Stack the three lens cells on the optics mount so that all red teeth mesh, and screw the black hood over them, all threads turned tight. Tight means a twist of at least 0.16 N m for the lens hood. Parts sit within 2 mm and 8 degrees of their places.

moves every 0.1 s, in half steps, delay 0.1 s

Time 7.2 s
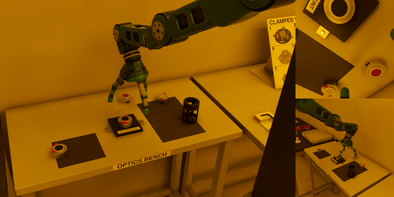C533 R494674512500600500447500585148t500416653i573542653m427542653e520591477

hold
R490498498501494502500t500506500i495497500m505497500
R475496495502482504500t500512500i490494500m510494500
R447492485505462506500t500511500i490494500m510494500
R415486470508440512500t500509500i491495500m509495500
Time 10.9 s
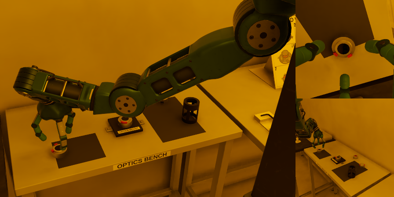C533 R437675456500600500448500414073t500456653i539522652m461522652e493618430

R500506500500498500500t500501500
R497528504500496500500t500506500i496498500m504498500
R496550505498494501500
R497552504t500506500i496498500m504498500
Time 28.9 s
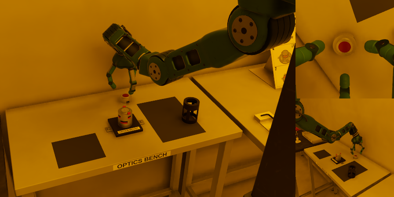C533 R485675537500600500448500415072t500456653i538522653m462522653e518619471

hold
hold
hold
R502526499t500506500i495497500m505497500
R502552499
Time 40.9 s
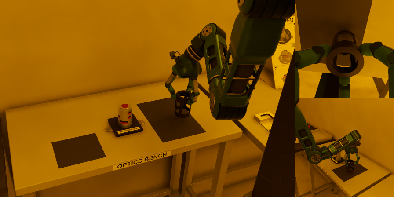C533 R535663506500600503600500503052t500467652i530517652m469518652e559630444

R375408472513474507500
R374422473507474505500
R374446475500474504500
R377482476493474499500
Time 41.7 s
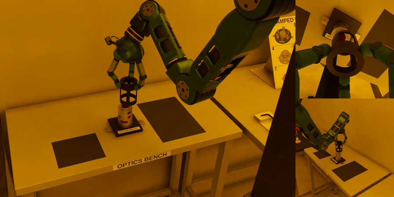C533 R490647496499600502593500536052t500467652i530517652m469518652e538624453

R495506498
hold
hold
hold
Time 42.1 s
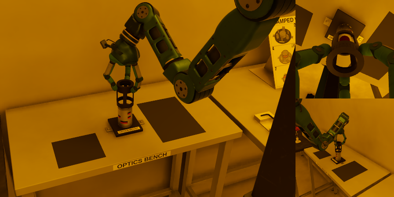C533 R487649495500600501593500538052t500467652i530517652m469518652e536623454

hold
R500504500498500501500
R500510500
R503518501
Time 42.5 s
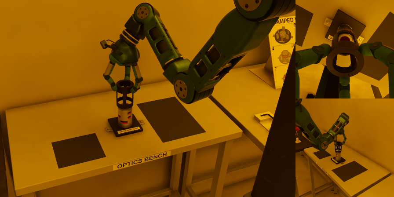C533 R486650495500600500593500538052t500467652i530517652m469518652e536623454

R503526501
R500538500
R500548500
R500550500
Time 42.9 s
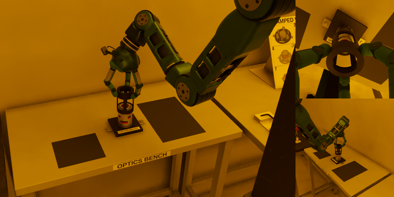C533 R487657495500600500593500538052t500467652i530517652m469518652e538624452

R500550500
R500542500
R500532500
R500522500
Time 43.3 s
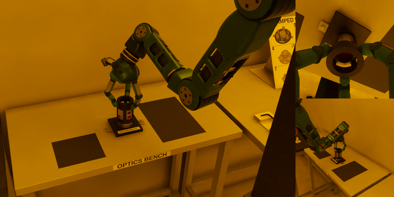C533 R487666495500600500593500538052t500467652i530517652m469518652e539625450

R500514500500504500500i480489491m521487491
R500510500500524500500
R499510498500546500500
R499510498499558498500
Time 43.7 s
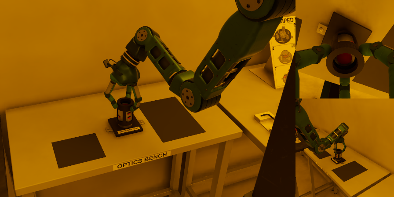C533 R487668495499600500596501527052t500467652i529517652m469518652e540626449

R500510500499556498500
R497510499500536500500
R497506499502516499500
hold
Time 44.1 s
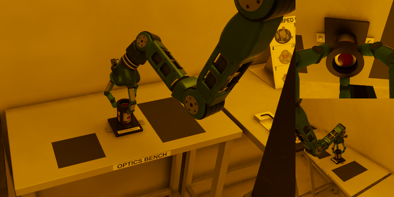C533 R487669495499600500600501496052t500467652i529517651m469518652e542628444

hold
Rt500512496i485492494m516490494
R499500503t500504499i495497499m506496499
R487498509t500499500i501500500m499500500
R472498516t500499500
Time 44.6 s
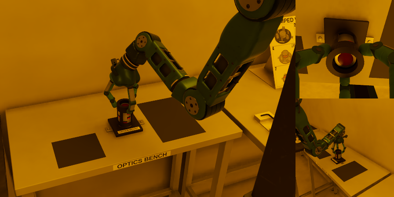C533 R487669495500600500600500495053t500467652i530517652m469518652e542629443

R454498508500496500500t500498500i501501500m500500499
R451500492501492502500t500497500i502501500m503498499
R483500468501492502500t500496500i502501500
R529500447500492500500
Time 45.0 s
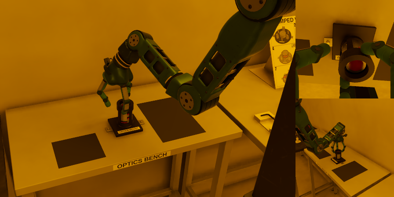C533 R480669495500600500600500498062t500465652i533519652m463522653e538627446

R558500443499492498500t500499500
R566502453497492499500i488493498
R554500490498492501500i481489497
R535500534498492501500i482490497
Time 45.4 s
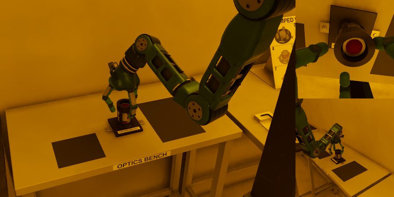C533 R489669488500600501600500504070t500462652i545526653m466520652e545630438

R520502569497492499500t500499500i492496499
R510504589499492498500i500500501
R498504580501494497500t500512498i504502501
R484504547501494497500t500517498
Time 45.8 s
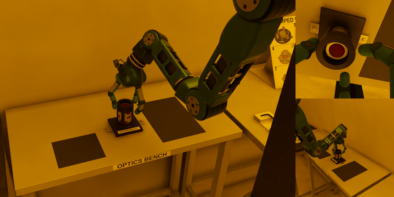C533 R491668497499600500599501512067t500448653i529517651m466520652e544628446

R454500503502494499500t500514498i502501501
R430496473502492499500t500505499
R424498454501494502500t500498501
R440500457t500496501m514492499
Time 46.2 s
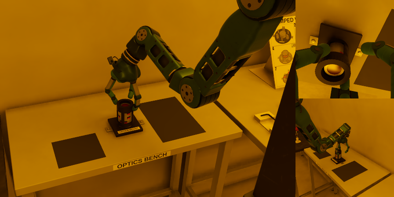C533 R486669500501600499599499517067t500466651i533519652m454526653e538625451

R487500457t500496501m518490498
R534500453m514492498
R567500456i501500500m503498499
R579502457i493496498m498501500
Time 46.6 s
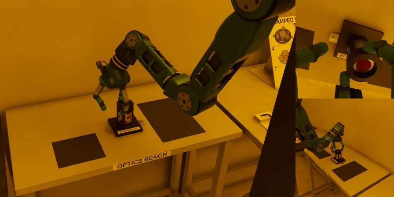C533 R480669492499600502598500518064t500461652i540523653m469518652e539627444

R562502484i484491498m496503501
R536502522i483490497
R515502564i489494498
R503504589i499499500
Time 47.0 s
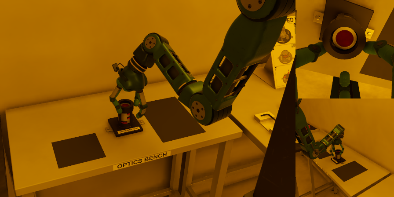C533 R493669489499600500598501518061t500459653i533519651m467519652e546630441

R493504582t500510499i503502501
R483504549t500517498
R455502505t500514498
R430496473t500506499
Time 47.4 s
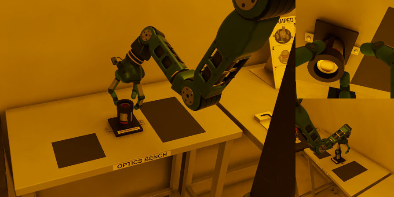C533 R490670503500600499598500518061t500459653i532519652m467519652e541626451

R424496454t500499500
R440500454t500496501m514492499
R486502455m518490498
R535502455m513492497
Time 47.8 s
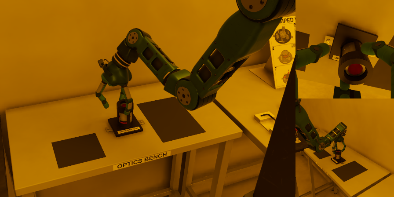C533 R479669495500600500598500518065t500463652i533519652m459524653e537625449

R567500456t500499500i501501500m503498499
R579502457i493496499m498501500
R562502484i485491499m496502501
R535502525i483490499m497502501
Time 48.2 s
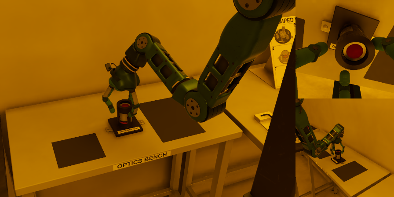C533 R489669489499600501598501518068t500461652i546526653m469518651e545630440

R513502565i492495499
R504502586i499500500
R495504581t500510499i503502500
R483504549t500517498
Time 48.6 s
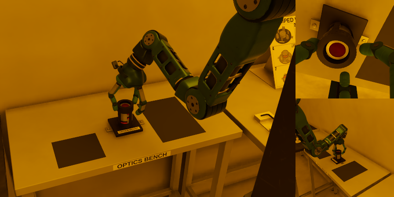C533 R491669496499600500598501519068t500447653i531518652m466519652e544628446

R456502507t500515498
R430496473t500506499
R424496454t500498500
R440500454t500496501m514492499
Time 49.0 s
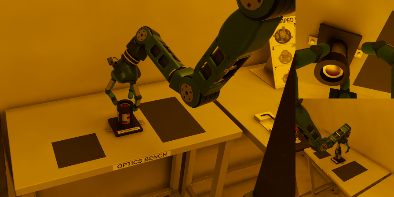C533 R486670501500600499598500518068t500465651i534519652m454527654e538625451

R486502455t500496501m518490498
R534502453m513492497
R567500456m503498499
R577502458m498501500
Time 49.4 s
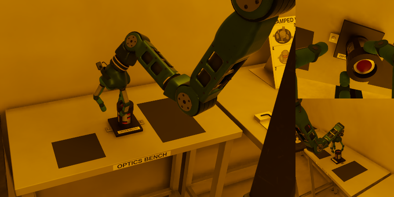C533 R480669492499600502598500518065t500461652i541524653m469518652e540628444

R560502485i485491499m496502501
R535502525i483490499m497502501
R515502564i491495499
R504502586i499500500
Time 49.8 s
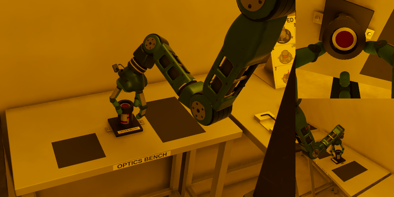C533 R493669489499600500598501518062t500459653i534519652m467519652e546630440

R493504582t500510499i503502500
R482504552t500517498
R456502507t500514498
R430496473t500505499
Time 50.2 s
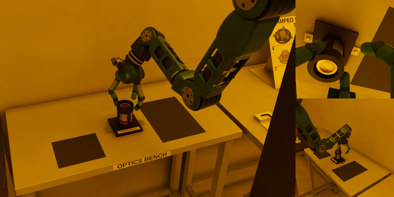C533 R490670503500600499598500518062t500459653i533519652m466520652e541626451

R426498453t500498500
R440500454t500496501m514492499
R486502455m518490498
R534502453m514492497
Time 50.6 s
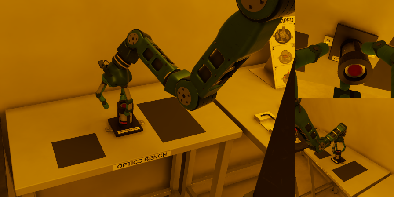C533 R479670495500600500598500518067t500462652i534519652m458524653e537625449

R567500456m503498499
R577502458m498501501
R560502485i485491499m496502501
R535502525i484491499m497502501
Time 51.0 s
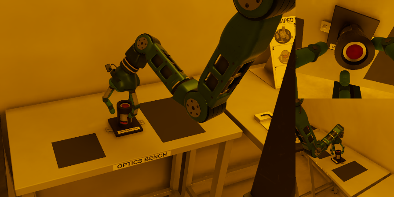C533 R489670489499600501598501518069t500461653i545526653m469518652e545630440

R515502564i492495499
R505502588i499500500
R491502588t500508499i503502500
R478504563t500516498
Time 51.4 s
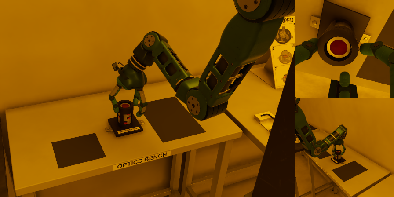C533 R492670495499600499598501520069t500447654i531518652m466520653e544628446

R455502514t500516498
R432498477t500506499
R425496451t500499500
R431496441m512493498
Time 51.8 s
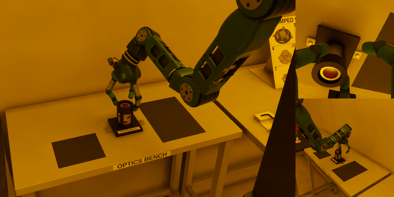C533 R487671503501600500598499518068t500464652i534520652m455526654e539625451

R482500457m519489497
R537502476t500498500m516491497
R556500500m504498499
R547500512i497498500m499501501
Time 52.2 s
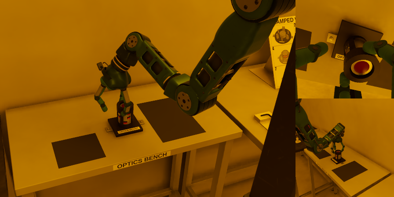C533 R481670493500600501598500518063t500461652i537521653m468518651e540627446

R524498512i495497500m498501501
Ri498499500m498501501
hold
hold
